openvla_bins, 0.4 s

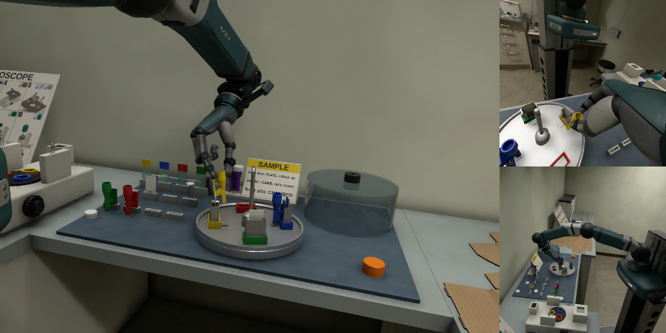R -59 9 698, 20 97 -14, -84 10 -54, 6, tips 16 31 124, 16 59 126, 6 44 70. Base. Camera 313, 7 -96 -26

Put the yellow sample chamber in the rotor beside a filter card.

134 129 120 130 127 130 0 128 128 128 128 128 129 128 128 128 128 128 128
